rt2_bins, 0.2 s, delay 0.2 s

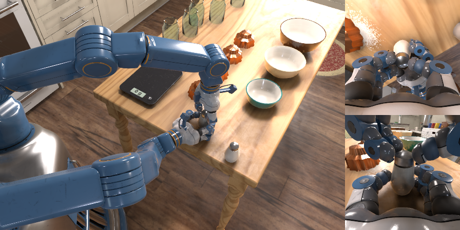R 633 139 790, 88 46 -11, 46 -89 0, 38, tips 0 -31 116, 15 28 117, -16 32 118. L 639 141 839, -1 1 -100, 10 -100 -1, 18, tips 0 21 108, 15 -20 109, -16 -19 109. Camera 426 -432 1564, 11 62 -78, 98 -18 -1

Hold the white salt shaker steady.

0 128 128 128 128 128 128 202 128 128 128 128 128 128 128 128 128 128 129 128 127 129 51 248 128 128 128 128 128 128 128 128 128
